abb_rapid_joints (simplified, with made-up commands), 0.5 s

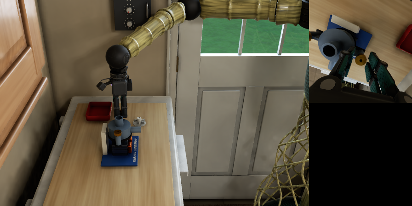R joints 83 45 87 82 -92 -81 -131, 860 -270 1013, 0 0 -100, -21 -98 0, 37. Torso joints 803. Base. Camera 1138 869 1738, -30 -81 -51, -94 35 0
MoveAbsJ [83.0,45.4,87.3,82.0,-92.4,-80.5,-131.2], v10, fine, tool0;
g_MoveTo 36.8;
Set_torso [803.3];
Set_base [0.0,0.0,0.0];

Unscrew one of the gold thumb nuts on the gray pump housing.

MoveAbsJ [82.1,45.5,88.8,81.9,-93.0,-81.2,-73.8], v20, fine, tool0;
Set_torso [802.4];
